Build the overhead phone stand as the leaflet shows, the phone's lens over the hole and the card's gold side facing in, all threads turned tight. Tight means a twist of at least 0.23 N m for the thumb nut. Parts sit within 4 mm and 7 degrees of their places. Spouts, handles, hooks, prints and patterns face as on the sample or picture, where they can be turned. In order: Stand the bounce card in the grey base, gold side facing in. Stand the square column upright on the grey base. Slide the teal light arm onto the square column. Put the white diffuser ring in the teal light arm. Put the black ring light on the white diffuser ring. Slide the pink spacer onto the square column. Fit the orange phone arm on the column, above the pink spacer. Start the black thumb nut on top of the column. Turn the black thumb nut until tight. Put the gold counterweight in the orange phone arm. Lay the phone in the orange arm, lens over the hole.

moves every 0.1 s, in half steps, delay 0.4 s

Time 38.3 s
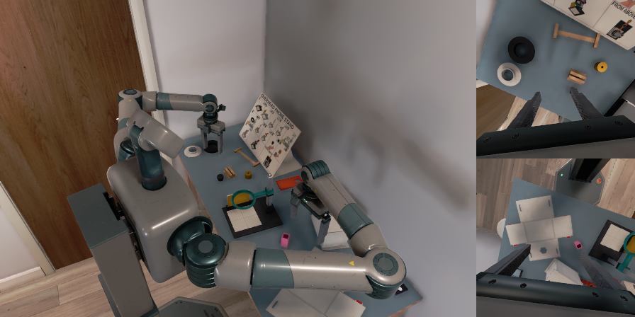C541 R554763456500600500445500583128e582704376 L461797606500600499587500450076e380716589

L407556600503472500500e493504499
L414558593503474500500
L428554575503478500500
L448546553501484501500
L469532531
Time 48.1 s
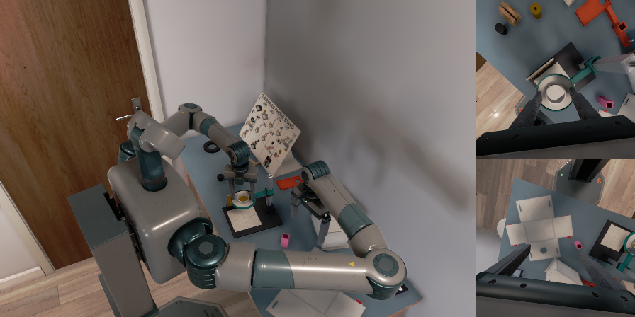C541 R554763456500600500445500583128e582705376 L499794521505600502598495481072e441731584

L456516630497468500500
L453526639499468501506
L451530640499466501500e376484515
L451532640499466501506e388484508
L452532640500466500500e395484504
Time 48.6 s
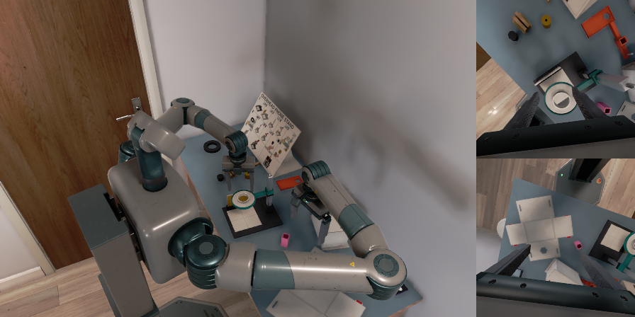C541 R554763455500600500444500583128e582705376 L497788529505600502599496487085e432726588

L452532640500466500506e408486499
L452532640500468500500
L452532640500468500506
L452530640501466501500
L453530639501466501507
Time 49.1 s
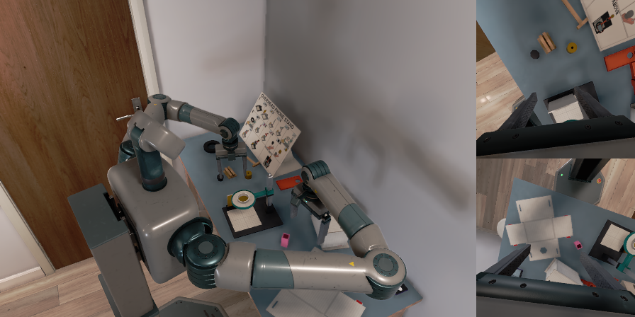C541 R554763456500600500445500583128e582705376 L487794559503600501599497512097e407723591

L453530639501466501500
L453530639500466500506
L453530639500466500500
L450532639500466500500
L450530639501468501500e507504501
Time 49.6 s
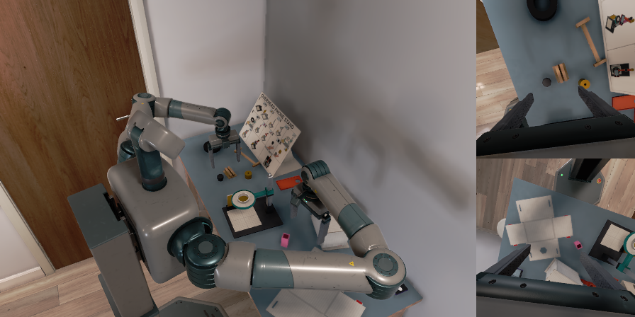C541 R554763456500600500445500583128e582705376 L478801586502600501594498534116e392721590

L453530639501468501500e517506503
L453530639501468501500e531508505
L454532638501468501503
L457534629501468501500
L461538616501472501500
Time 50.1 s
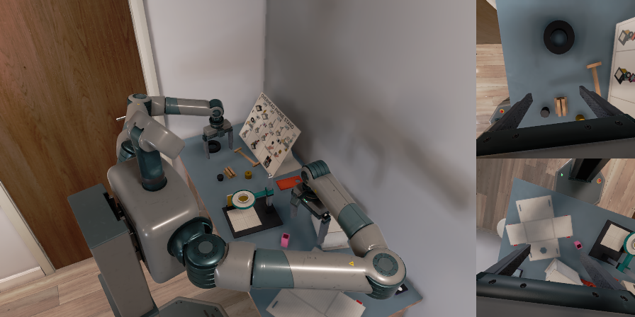C541 R554763456500600500445500583128e582705376 L469808614501600500584499554122e388722590

L471536586501478501500
L481532557501486501500
L489520528
L496510510
hold
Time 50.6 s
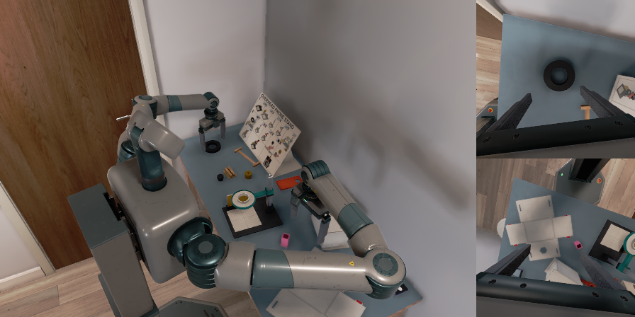C541 R554763456500600500444500583128e582705376 L460815640500600499571500571125e395724590

L501498499
hold
hold
hold
hold
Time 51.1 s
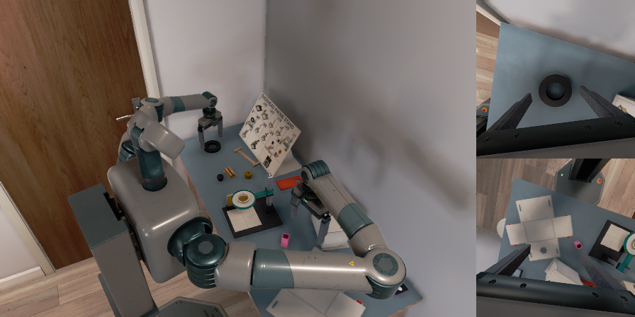C541 R554763456500600500444500583128e582705376 L458820648500600499566501575125e399727590

L501496496
hold
L501496496
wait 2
L497510494501498499500
L499522493
L496536493
L497538494
L499530496
hold
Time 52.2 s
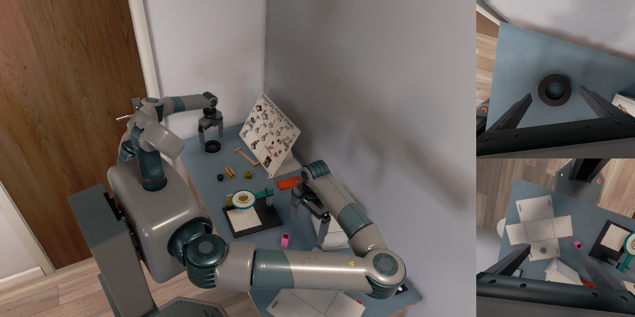C541 R554763456500600500445500583128e582705376 L458820648500600500566500575125e400727590

hold
L497498497501500501465
hold
hold
hold
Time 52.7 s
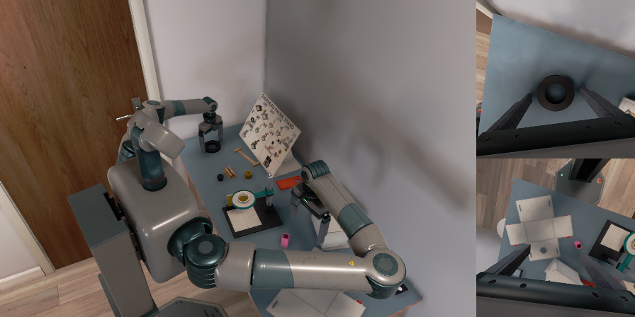C541 R554763456500600500444500583128e582705376 L458826647500600500566500576125e400730590

L500496497
L500496497500500500494
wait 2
L500484497
L501468493
L508452469501500499500
L518442436
L530442404
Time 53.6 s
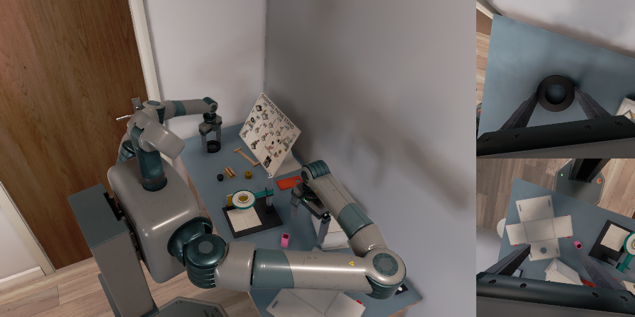C541 R554763456500600500445500583128e582705376 L458827647500600500566500575093e401731590

L539444378499500499500e458468500
L543448365499500499500
L544452358
L544454358499500499500
L543454357
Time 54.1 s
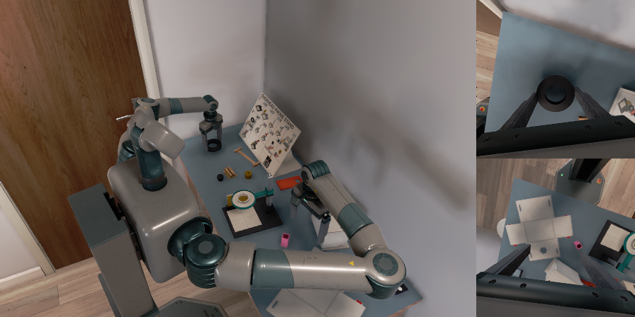C541 R554763456500600500444500583128e582705376 L460819640500600501566499576093e394726590

L544454358497500497500
L544454358
L546456357499500499500
L546456357499500499500e534502505
L546454357e547502507
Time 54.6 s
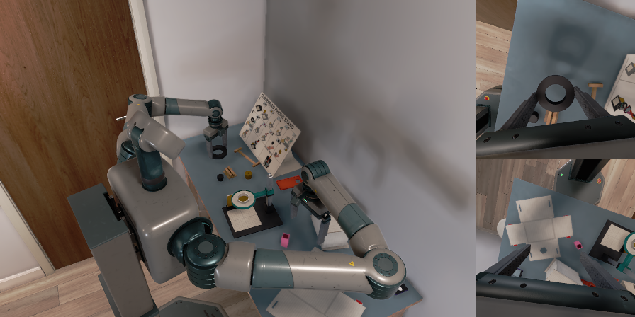C541 R554763456500600500445500583128e582705376 L469810614501600502566498576093e388722590

L544454358500500497500e555502507
L544454358e567506507
L544456358e575508507
L544454358
L544456358
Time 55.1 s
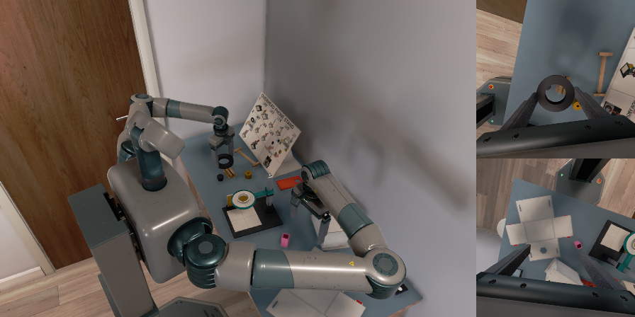C541 R554763456500600500445500583128e582705376 L478801587503600502565497576093e391722590

L544454361499500499500
L544454361
L543456360500500497500
L544460361
L541474364
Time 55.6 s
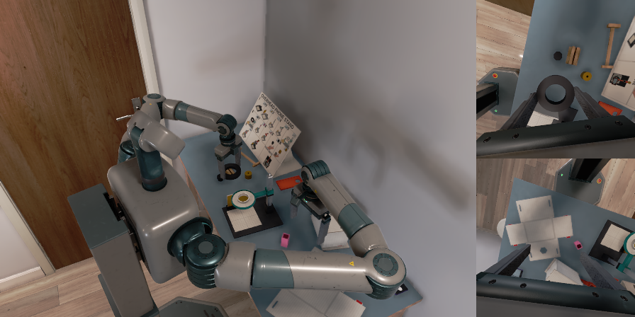C541 R554763456500600500445500583128e582705376 L486793560504600502565496576093e405723591

L539490375e628518467
L528508406e599516468
L517520440e559520477
L507520470e527516487
L501512487500500497500
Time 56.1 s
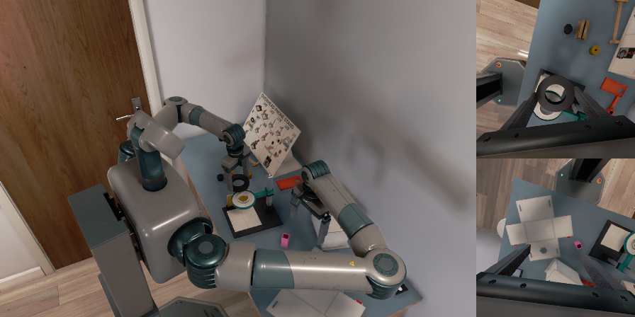C541 R554763456500600500444500583128e582705376 L495785533505600503565495576093e430726589

hold
hold
hold
hold
hold
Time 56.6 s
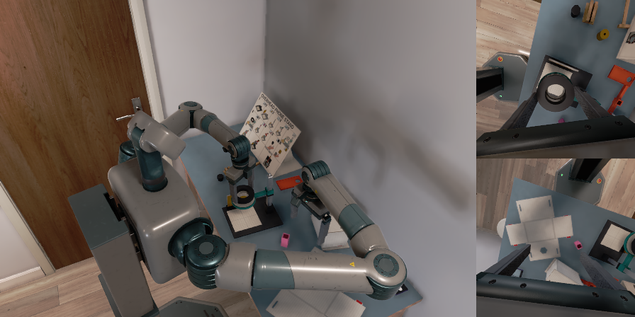C541 R554763456500600500444500583128e582705376 L499788521505600502565495576093e442729584

hold
L496500501
hold
hold
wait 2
L500504500
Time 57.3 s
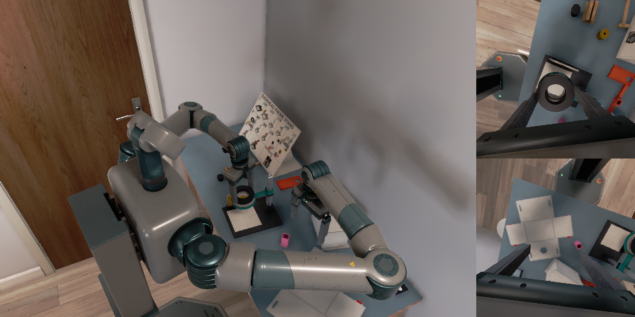C541 R554763456500600500445500583128e582705376 L499788521506600503565494576093e442729584

L500510500
L501518499
L501522499
L499522499
L499518499
hold
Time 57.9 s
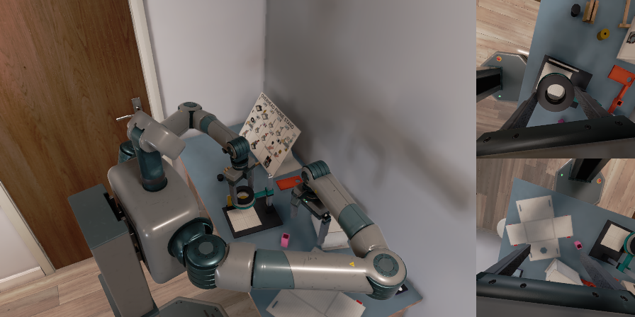C541 R554763456500600500445500583128e582705376 L499789521506600503565494576093e442730585

L499504499
hold
L499500499
hold
hold
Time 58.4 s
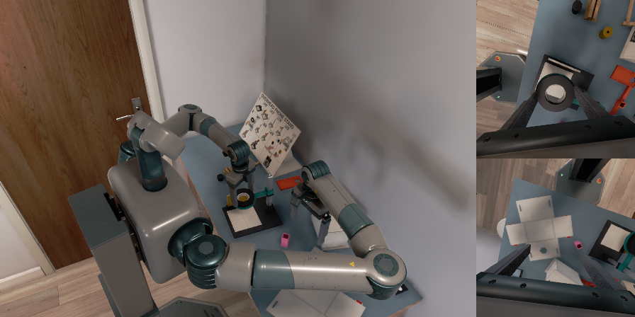C541 R554763456500600500445500583128e582705376 L500793521506600503565494576093e441732584

L499498499500502500522
hold
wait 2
R504502499 L499492499
R516510496 L499480499
R535522493501502499500 L503460494500498500500
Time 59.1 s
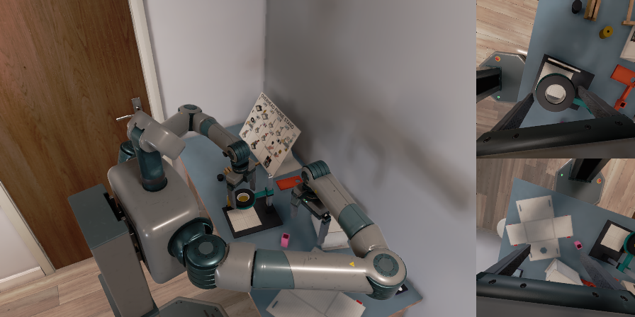C541 R554763456500600500445500583128e582705376 L500793521506600502565494575115e441732584

R559536488501504499500 L513440487499496501500
R583552487503506497500 L535446470499490501485
R603564484501508496500 L563476447499486504500
R614572481503508494500 L587512429499480504467
R620576481503510494500 L600538419499478504500
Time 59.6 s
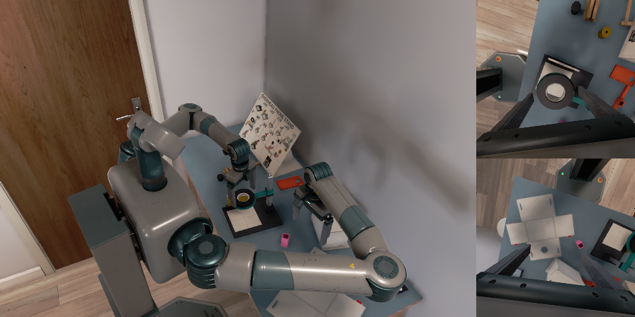C541 R557765455500600500445500583128e582706375 L500790521506600502565495575115e442731584

R621576479503508494500 L601552414499478501481
R621574479503510494500 L601556414499478501500
R620574481503508494500 L600558413499478501489
R622574482503508494500 L600560416499478501500
R622576482503508494500 L597560419499478501500
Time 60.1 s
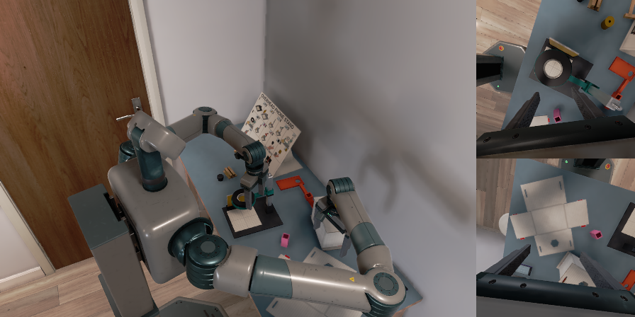C541 R578778452502600501449500586128e580712367 L514789510502600502557497582068e458731577

R623576481503508494500e499528513 L590562426497480500500
R622576482501510493500e500526523 L572558439497484500500
R622574482501510493500 L551550457499488499500
R620574484501510493500 L530534476
R620574484503508494500 L513520490
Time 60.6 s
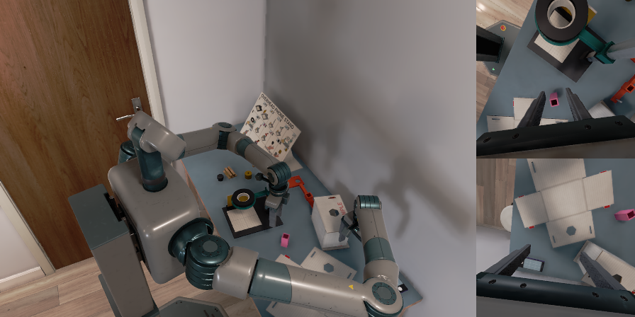C541 R602793449504600503454499589128e579719364 L534800493500600501544499590052e478739560

R616574485503508494500
R606576487503508494500
R586568489501506493500
R558556493
R534536497501502496500 L497498500
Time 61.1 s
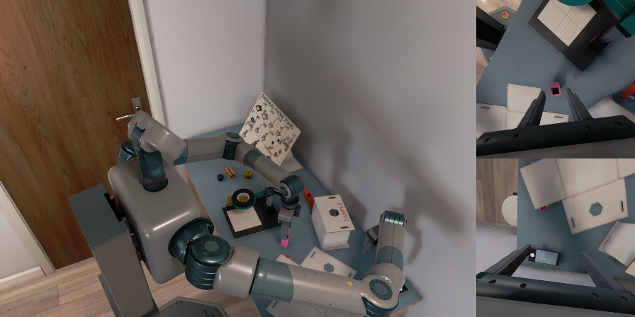C541 R626808445506600503460500591128e579724369 L542808486499600500538500593052e485744549

R514518500
hold
hold
hold
hold
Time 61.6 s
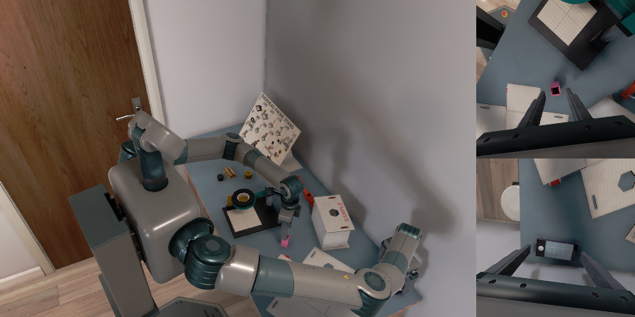C541 R640820443509600504463500593128e579731378 L542809486500600500538500593052e485744549

hold
R496496501
R494494503
hold
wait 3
L497510500
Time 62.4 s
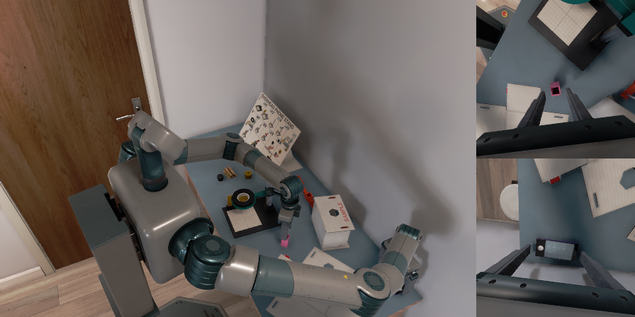C541 R641821443509599504463499593128e579731379 L542809486500600500538500593052e485745549

L497522500
L497540500
L497552500
L497552500
L497544500e494518494
L499528501
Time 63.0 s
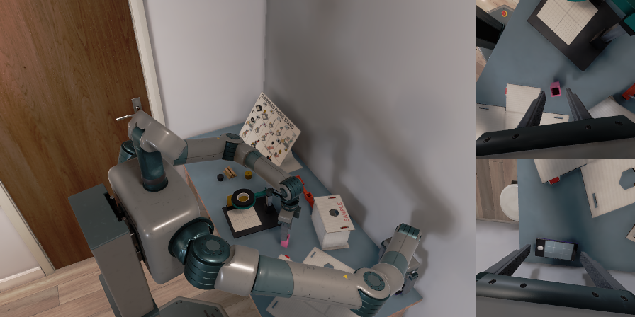C541 R640821443509599504463499593128e579731379 L542811486500600500538500593052e485745549

hold
hold
L497500500500500500470
hold
hold
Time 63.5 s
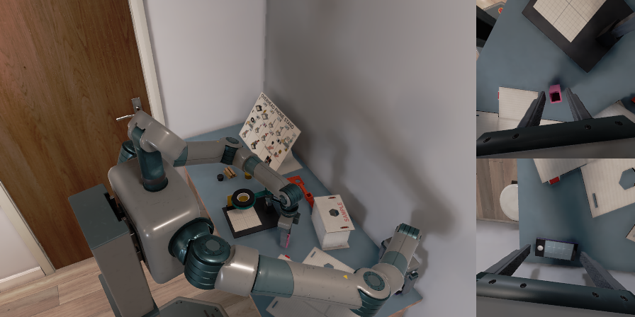C541 R640821443509599504463499593128e579731379 L542820486500600500538500593052e484749548

hold
hold
L497498500499500499494
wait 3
L497486500500498500500
L497470500
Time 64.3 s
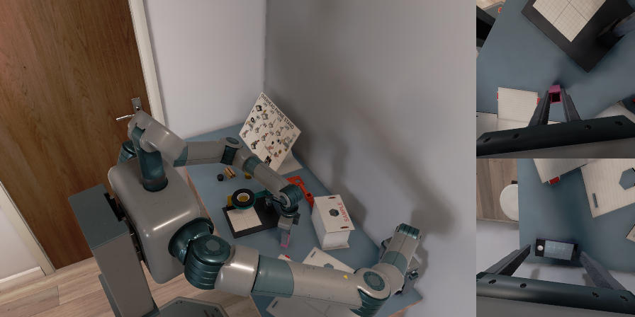C541 R640821443509599504463499593128e579731379 L542820486500600500538500593027e484750548

L499440501500494500500
L499412501500490500500
L497384503500484500500
L496368507500482500500
L492362517500478500500e516422524
